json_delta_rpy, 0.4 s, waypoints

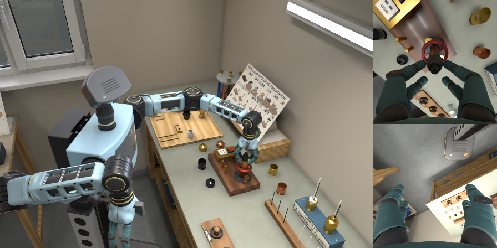R 271 -390 424, 0 0 -100, 0 100 0, 112, tips 19 -66 131, 19 66 131, -19 66 131, -19 -66 131. L 588 242 178, 0 0 -100, 100 -6 0, 31, tips 18 23 131, 19 -24 131, -19 -23 131, -19 23 130. Base. Camera 531 -869 1175, -16 79 -59, 98 20 0

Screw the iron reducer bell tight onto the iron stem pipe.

{"right": {"position": {"x": -0.1, "y": 0.1, "z": 0.0}}, "left": {"position": {"x": 16.9, "y": 9.2, "z": 0.2}, "rotation": {"roll": 0.3, "pitch": -0.2, "yaw": 61.0}, "thumb": {"thumb_x": 0.0, "thumb_y": -0.3, "thumb_z": 0.0}, "index": {"index_x": 0.0, "index_y": 0.0, "index_z": -0.1}, "middle": {"middle_x": 0.0, "middle_y": -0.4, "middle_z": 0.1}, "ring": {"ring_x": 0.0, "ring_y": -0.1, "ring_z": 0.1}}, "base": {"forward": 0.1, "left": 0.1, "turn_left": 0.0}}
